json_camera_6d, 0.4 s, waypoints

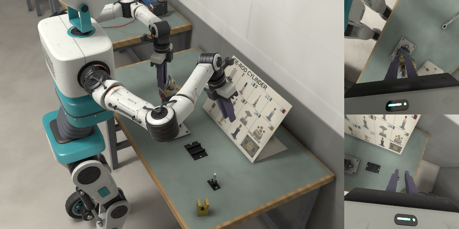R 210 7 1483, 33 69 64, 59 37 -71, 23. L -43 -138 1744, -1 76 65, 36 -61 71, 23. Base. Camera 1278, 1 -76 -65
{"right": {"position": [0.210, 0.007, 1.483], "rotation": [0.733, -0.616, 0.288, 0.594, 0.372, -0.713], "gripper": 0.023}, "left": {"position": [-0.043, -0.138, 1.744], "rotation": [-0.933, -0.239, 0.270, 0.360, -0.606, 0.709], "gripper": 0.023}, "base": [0.000, 0.000, 0.000]}

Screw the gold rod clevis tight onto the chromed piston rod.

{"right": {"position": [0.253, 0.087, 1.451], "rotation": [0.594, -0.651, 0.472, 0.744, 0.223, -0.630], "gripper": 0.063}, "left": {"position": [-0.043, -0.190, 1.701], "rotation": [-0.936, -0.232, 0.264, 0.351, -0.608, 0.712], "gripper": 0.023}, "base": [0.000, 0.000, 0.000]}
